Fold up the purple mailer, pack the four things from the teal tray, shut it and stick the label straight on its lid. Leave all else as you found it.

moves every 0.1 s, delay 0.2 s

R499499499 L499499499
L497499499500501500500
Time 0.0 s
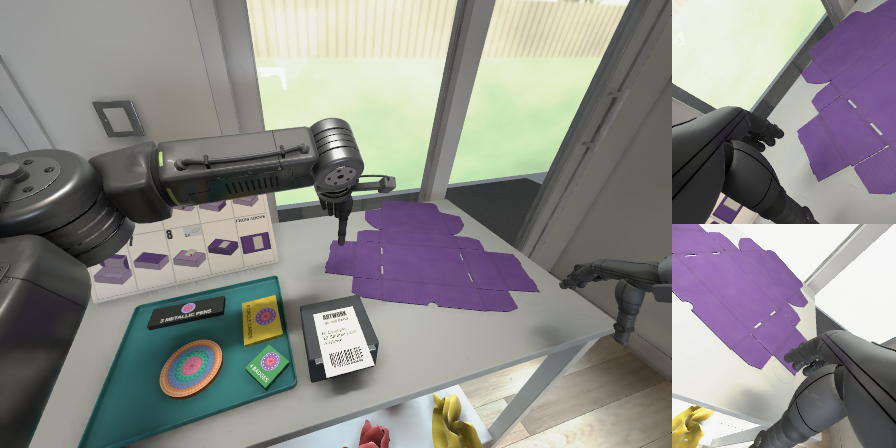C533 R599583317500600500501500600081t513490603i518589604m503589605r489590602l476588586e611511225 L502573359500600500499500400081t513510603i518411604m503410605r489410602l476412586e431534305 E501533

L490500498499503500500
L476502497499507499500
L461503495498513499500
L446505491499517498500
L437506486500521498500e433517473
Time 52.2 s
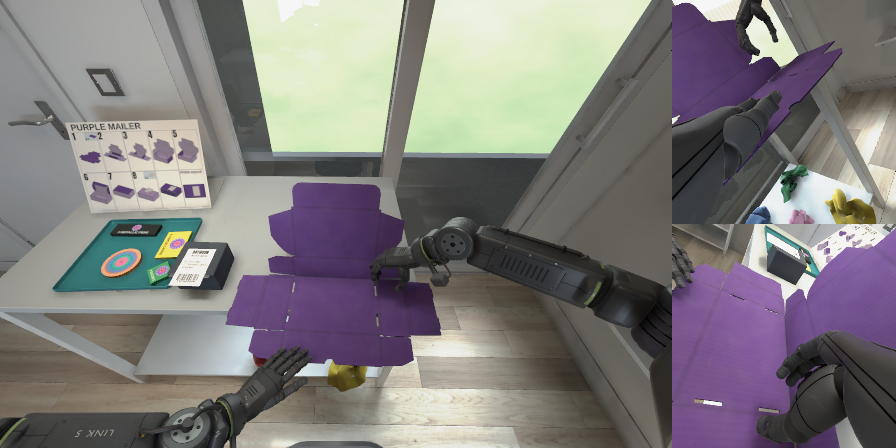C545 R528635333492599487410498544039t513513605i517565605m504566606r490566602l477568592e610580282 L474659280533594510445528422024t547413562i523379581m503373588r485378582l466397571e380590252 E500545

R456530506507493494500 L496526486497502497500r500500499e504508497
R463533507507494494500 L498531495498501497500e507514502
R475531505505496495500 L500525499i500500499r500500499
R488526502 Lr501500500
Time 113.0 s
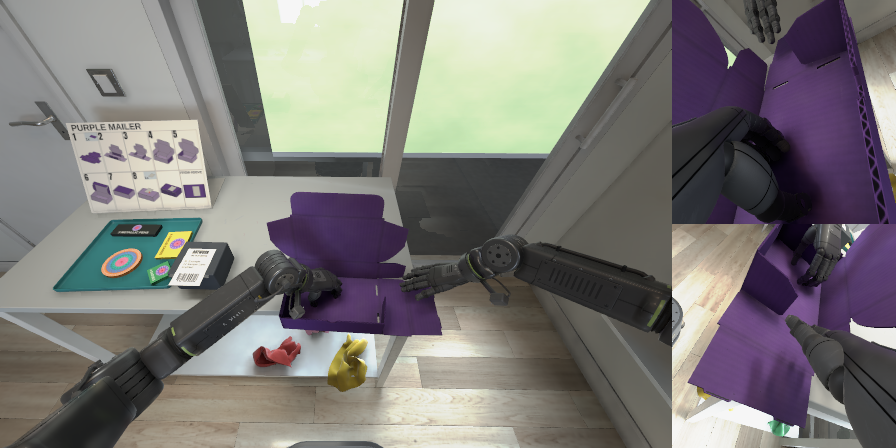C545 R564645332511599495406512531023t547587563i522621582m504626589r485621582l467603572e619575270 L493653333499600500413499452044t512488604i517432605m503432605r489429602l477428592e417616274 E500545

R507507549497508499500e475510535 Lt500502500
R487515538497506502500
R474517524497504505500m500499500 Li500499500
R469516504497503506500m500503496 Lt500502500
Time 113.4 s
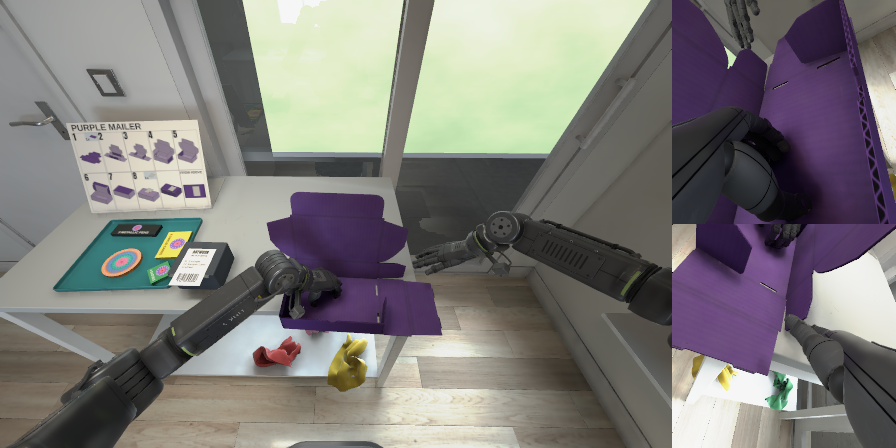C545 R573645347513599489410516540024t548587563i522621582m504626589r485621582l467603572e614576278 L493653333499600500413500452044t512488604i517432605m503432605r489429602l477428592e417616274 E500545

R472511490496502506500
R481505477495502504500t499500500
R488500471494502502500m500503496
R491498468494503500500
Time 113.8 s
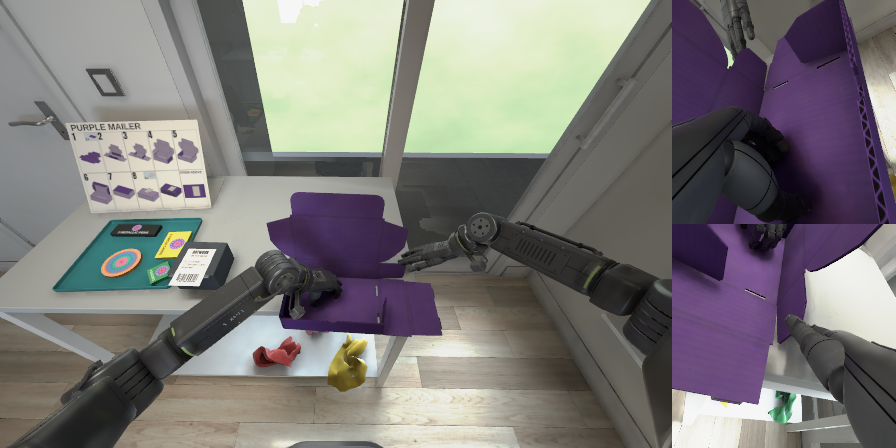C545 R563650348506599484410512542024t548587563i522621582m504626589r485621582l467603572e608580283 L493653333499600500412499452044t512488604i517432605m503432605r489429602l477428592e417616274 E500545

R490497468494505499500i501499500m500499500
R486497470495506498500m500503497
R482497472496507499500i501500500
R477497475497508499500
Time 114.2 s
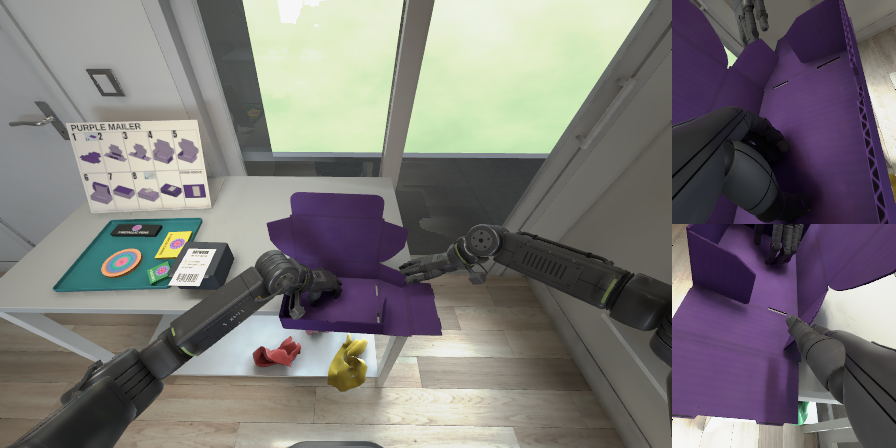C545 R560650337505597477412515546023t547587563i521620582m504625591r485621582l467603572e612579279 L493653333499600500412499452044t512488604i517432605m503432604r489429602l477428592e417616274 E500545

R474498478498509499500i502500500m500500499
R471498481498509499500m500500499e500497502 Lm500498501
R469498483498509500500i503500500
R469497484498509500500m500499500
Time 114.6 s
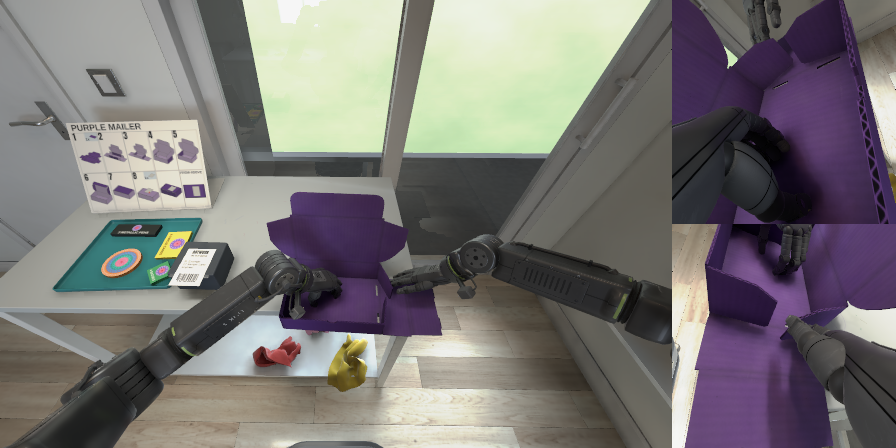C545 R552649329504596474418518554024t547587563i521620582m504627588r485621582l467603572e615578276 L493653333499600500412499452044t512488604i517432605m503432604r489429602l477428592e417616274 E500545

R469496485499509501500m500503496
R469498490500509501500
R471501495501509501500i501501499
R473505502502510501500
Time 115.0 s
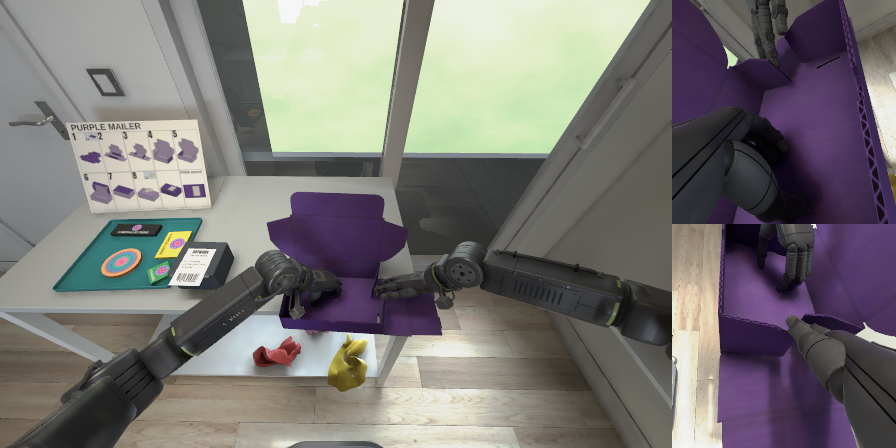C545 R541648323501596472425519563023t547587563i523620582m504625591r485621582l467603572e614578277 L493653333499600500412499452044t512488604i517431605m503432604r489429602l477428592e417616274 E500545

R476507506503510502500i499500500
R479509508504510503500m501504495
R483508509504509503500m501504494
R489506506503506503500m500504494
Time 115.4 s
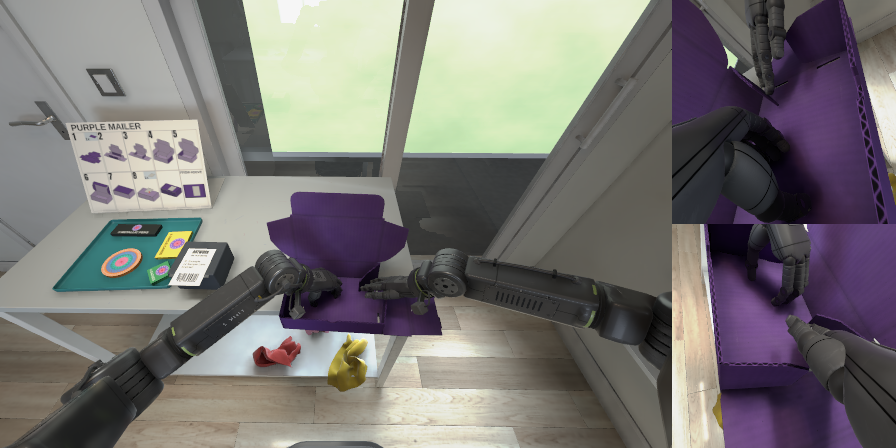C545 R532650324496597474433516572024t547587563i523621581m503626590r485621582l467603572e611581280 L493653333499600500412499452044t512488604i517431605m503432604r489429602l477428592e417616274 E500545

Rm500500499
R498501501
hold
Rm500504495
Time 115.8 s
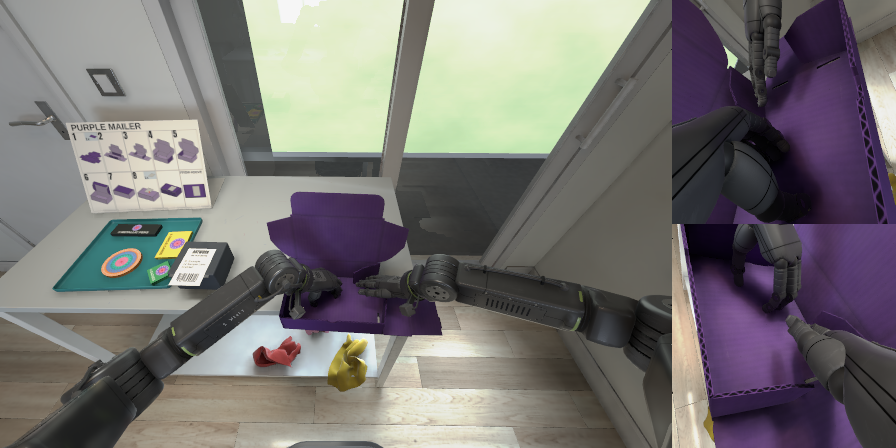C545 R528651326491597478438512577024t547587563i523621581m504626590r485621582l467603572e609585281 L493653333499600500412499452044t512488604i517431605m503432604r489429602l477428592e417616274 E500545

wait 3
Rm500499500
Rm500503497
R500501501
Rr500501499
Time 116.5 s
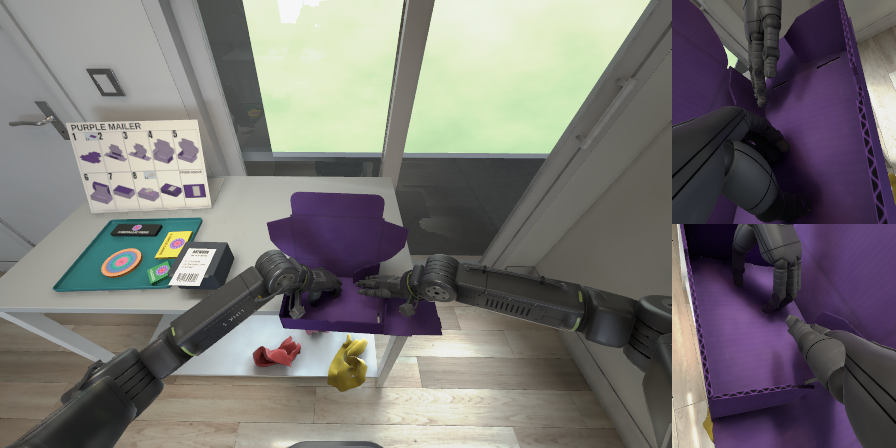C545 R528651326491597478438512577024t547587563i523621581m504626590r485621583l467603572e608585281 L493653333499600500412499452044t512488604i517431605m503432604r489429602l477428592e417616274 E500545

Rm500500499
R499500500m500500499r499501499
Rr499502499
Rm500499500
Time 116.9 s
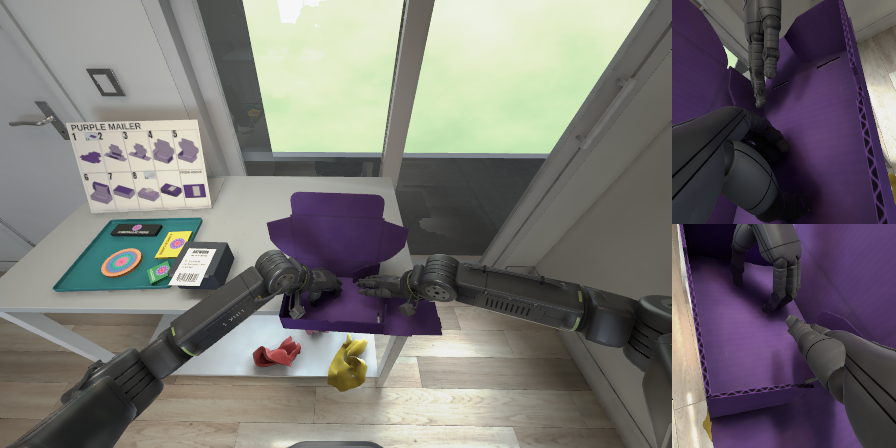C545 R528652326491597478438512577025t547587563i523621581m504628587r486621582l467603572e608585281 L493653333499600500412499452044t512488604i517431605m503432604r489429602l477428592e417616274 E500545

Rm500503496r499502498
hold
Rr499502497e499510494
Rr499501498e498521487
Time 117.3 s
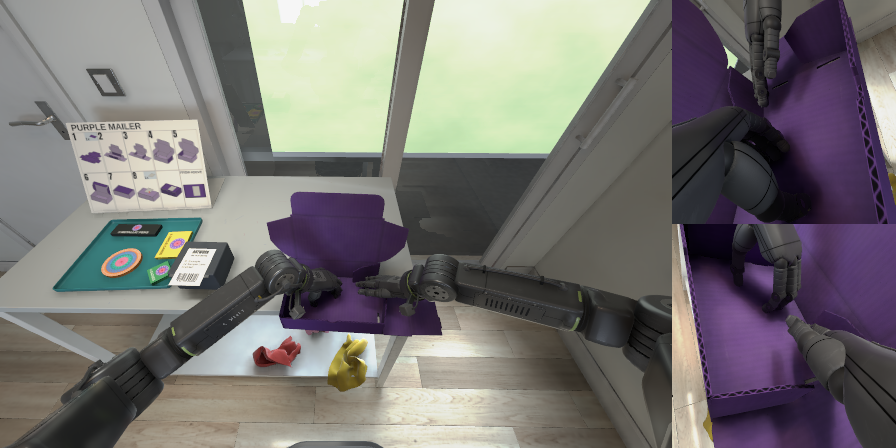C545 R528652326491597478438512577023t547587563i523621581m504625591r485622582l467603572e608585281 L493653333499600500412499452044t512488604i517431605m503432604r489429602l477428592e417616274 E500545

Rr499502497e495531482
Rr500501498e493534479
Rr500501499e490536478
Re487536478
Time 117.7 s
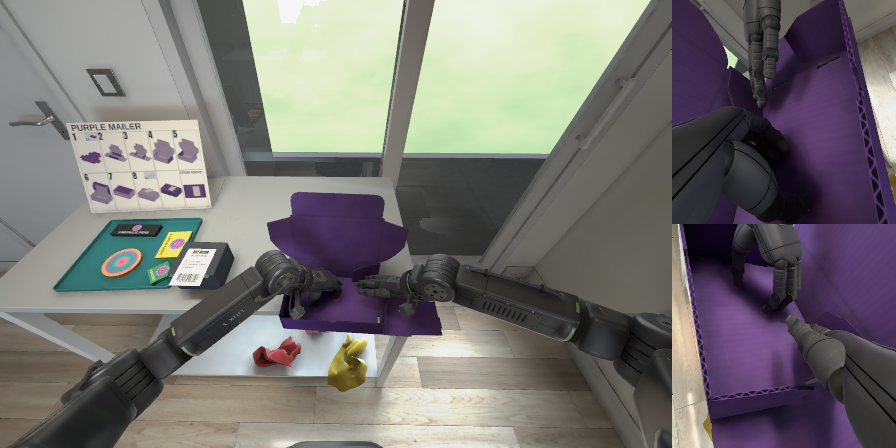C545 R528652326491597478437512577024t547587563i523621581m504626589r485622581l467603572e608591278 L493653333499600500412499452044t512488604i517431605m503432604r489429602l477428592e417616274 E500545

Rm500499500e483537477
Rm500503496e479537477
R501499498e478535476
R510493491501500499500e493519476
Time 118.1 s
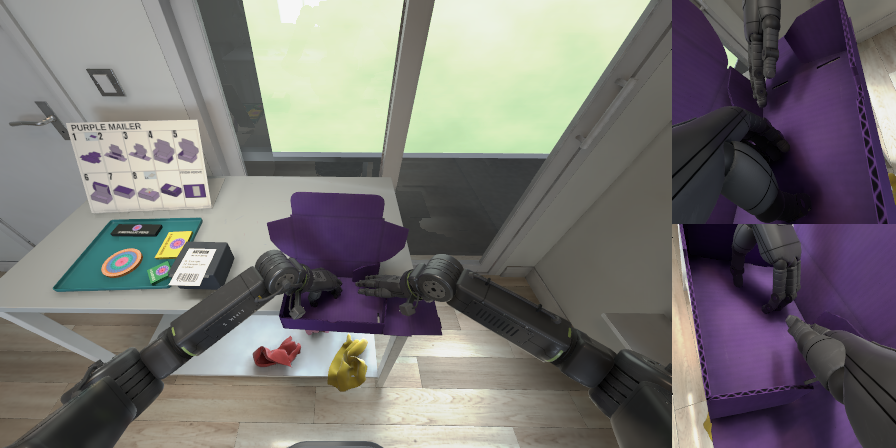C545 R528652326491597478437512577023t547587563i523621581m504625591r485622582l467603572e604603270 L493653333499600500412499452044t512488604i517431605m503432604r489429602l477428592e417616274 E500545

R521487482502499499500m500503496
R532484476505498499500
R539485473507498500500r500500501
R544487471510499501500
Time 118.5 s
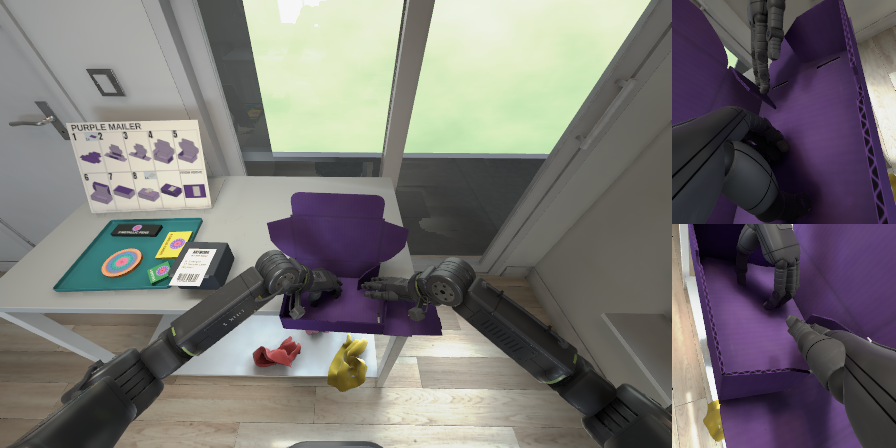C545 R533649322491597479437511577024t547587563i523621581m504626589r485623581l467603572e601611261 L493654333499600500412499452044t512488604i517431605m503432604r489429602l477428592e417616274 E500545

R547490470512499502500
R541494470515497504500
R533497471517495507500
R525500471518495509500
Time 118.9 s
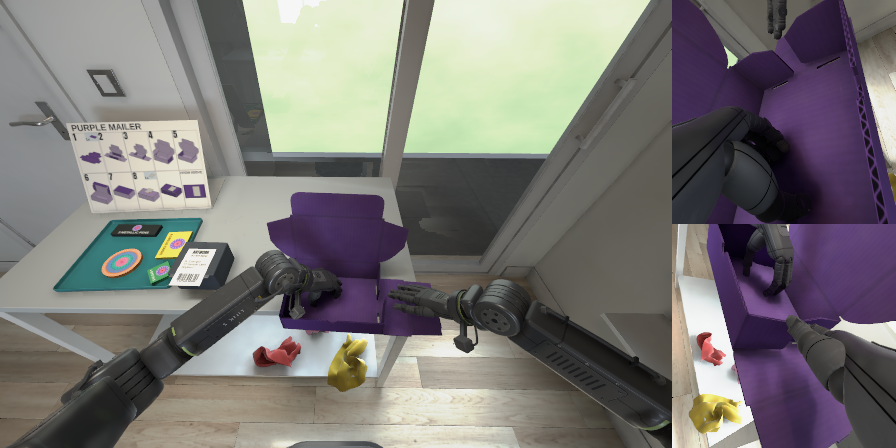C545 R549645313490599492436499577024t547587563i523621581m504626589r485622582l467603572e616598246 L493654333499600500412499452044t512488604i517431605m503432604r489429602l477428592e417616275 E500545

R520504471518495510500
R514512470517495511500
R511521468517495512500
R511528467517497512500
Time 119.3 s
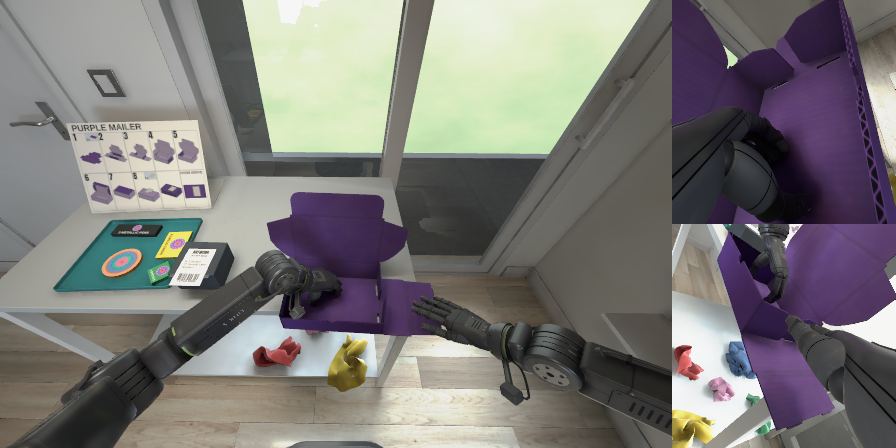C545 R558645304480597514434476571024t547587563i523621581m504626589r485622582l467603572e627574236 L493654333499600500413499452044t512488604i517431605m503432604r489429602l477428592e417616275 E500545

R510530468516498511500e495515478
R506522477511499508500
L498510499
R500504497
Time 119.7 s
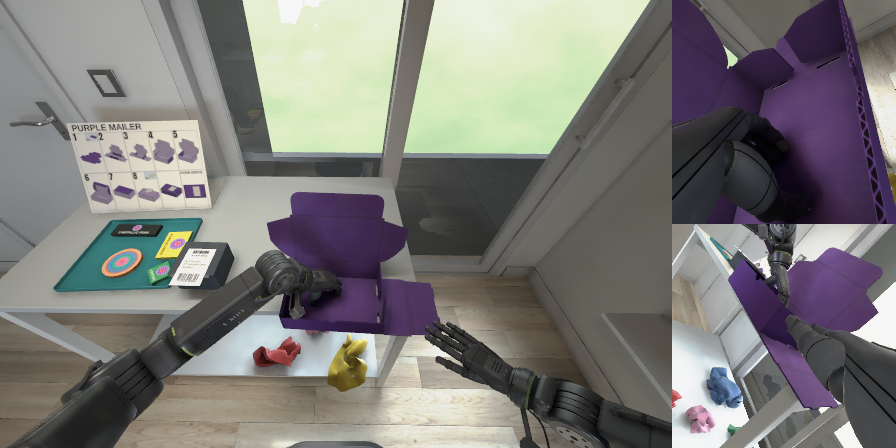C545 R561654294466588532436453561024t547587563i523621581m504626589r485622582l467603572e627574228 L493653333499600500413499452044t512488604i517431605m503432604r489429602l477428592e417616275 E500545

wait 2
Rm500504495
Rt509494504i499496505m500501499
Rt519473517i497487513m500495505r501495505l500499501
Rt512447532i496480517m500480513r503486512l503495505
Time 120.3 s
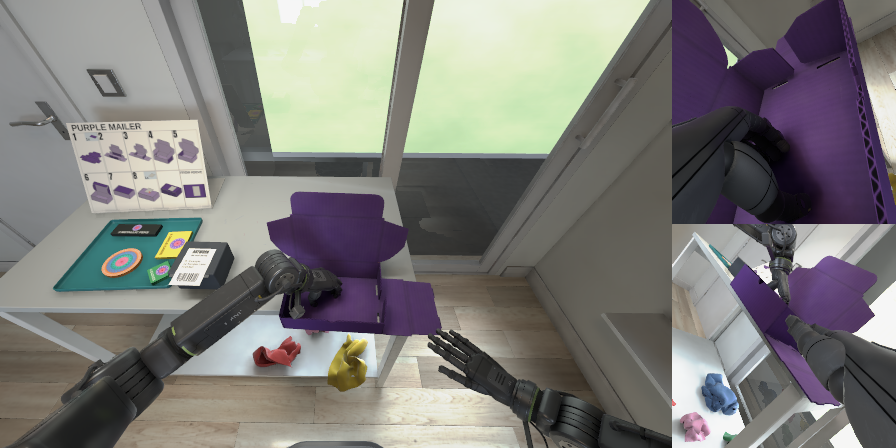C545 R562655292464587535437450559024t547587563i523621581m504627589r485622582l467603572e626575227 L493653333499600500413499452044t512488604i517431604m503432604r489429602l477428592e417616275 E500545

Rt483428538i496474517m500467516r504475517l505493508
Rt451426526m500470511r503476514l508487512
Rt457452511i499488506r502484508l506490509
Rt471474499r501491504l504494505
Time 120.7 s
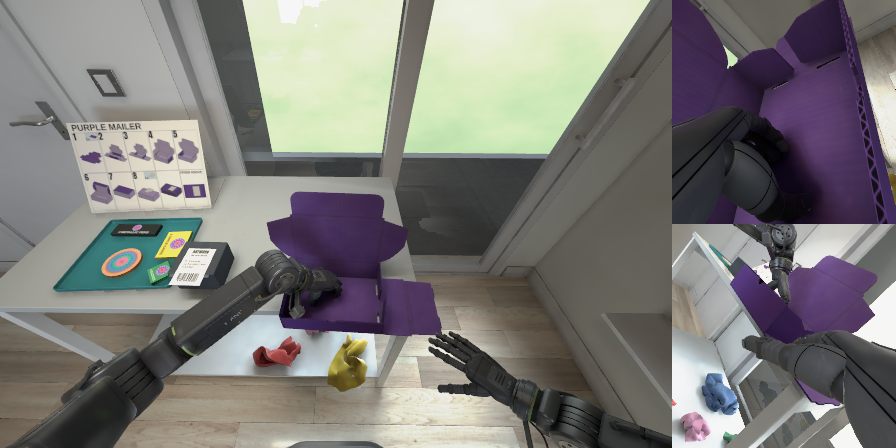C545 R562655292464587534437450559051t561540593i519601598m504608601r487608593l470599576e626575227 L493653333499600500413499452044t512488604i517431604m503432604r489429602l477428592e417616275 E500545

Rt489490497l502497502
R499503501t494495499
R499519502502499502500r500499500l501499501
R499536504504498504500
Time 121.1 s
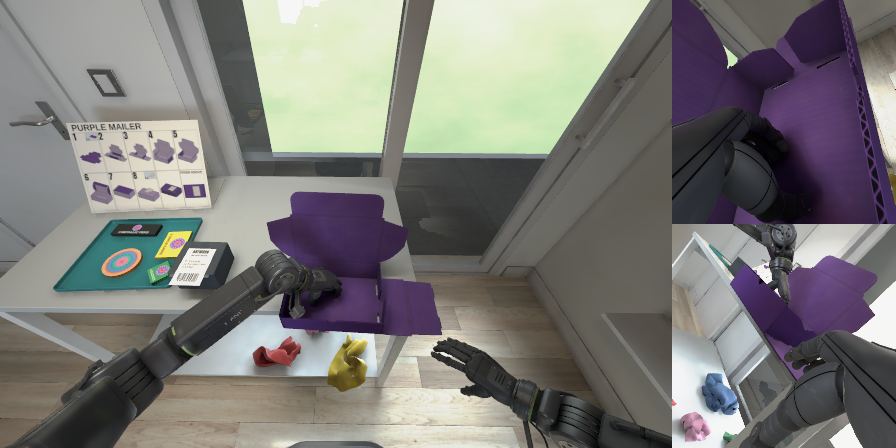C545 R562655292464587534437450559081t516492604i518589604m504590606r489591602l475589585e626575227 L493653333499600500413499452044t512488604i517431604m503432604r489429602l477428592e417616275 E500545

R496546508505497505500
R492545511504497504500
R487532518
R484516524501499501500
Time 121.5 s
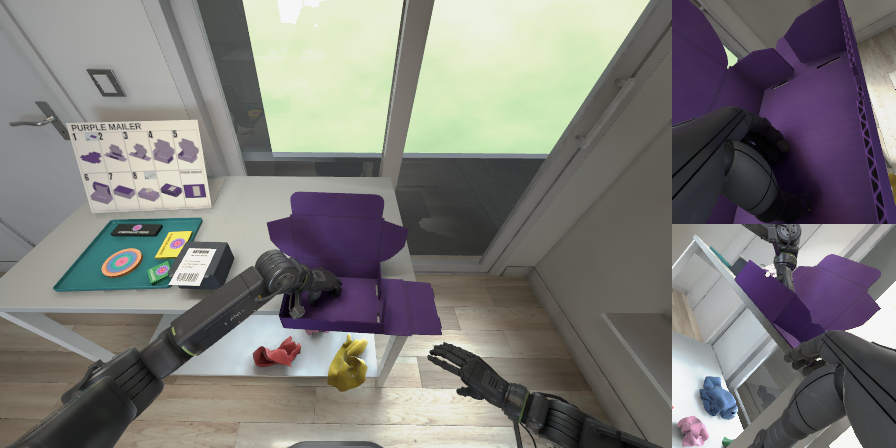C545 R562665293460584537438445556081t513489603i518589604m504590606r489590602l476588586e623586227 L493653333499600500413499452044t512488604i517431604m503432604r489429602l477428592e417616275 E500545

R484502526
R486493524
R490481516
R493470508
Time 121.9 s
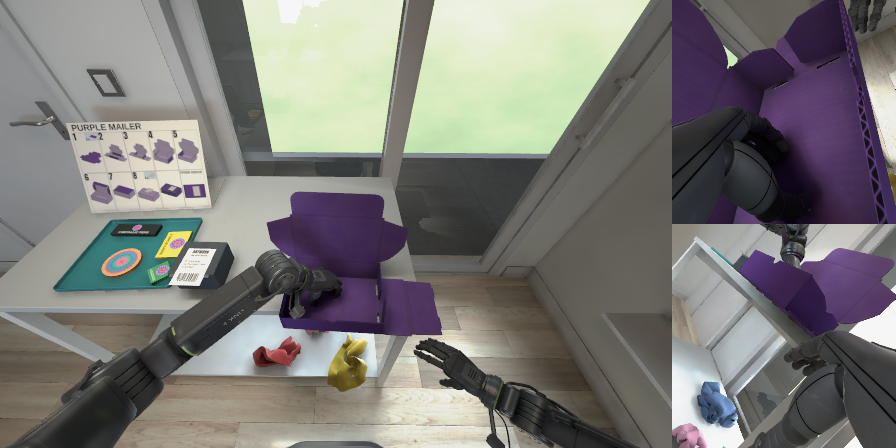C545 R557673301457582538439442554081t513489603i518589604m504590606r489590602l476588586e618597232 L493653333499600500413499452044t512488604i517431604m503432604r489429602l477428592e417616275 E500545

R494463503
R491461502
R488461503500499500500m499500499
R485461504500497500500
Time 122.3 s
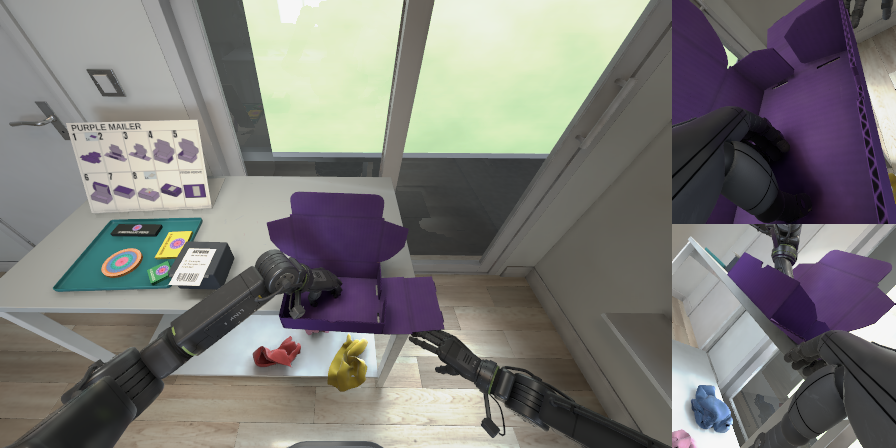C545 R554665305457582538438443554081t513489603i518589604m504589606r489590602l476588586e620593233 L493653333499600500412499452044t512488604i517431604m503432604r489429602l477428592e417616275 E500545

R482463506500495501500m498502499
R479465508501493502500m498503499
R477468512501491502500m499504499
R477472516502488503500i500503499m500501500
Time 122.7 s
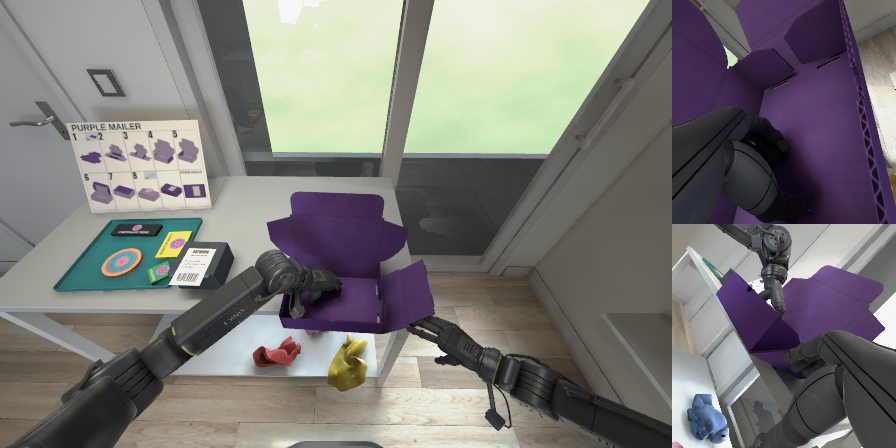C545 R549651306456582537437443552081t513489603i518589604m503587606r489590602l476588586e623586234 L493653333499600500413499452044t512488604i517431604m503432604r489429602l477428592e417616275 E500545

R479477524502484504500m501500500
R482483529502481504500i500505498
R486489532502479504500
R487493533501478503500i500504498
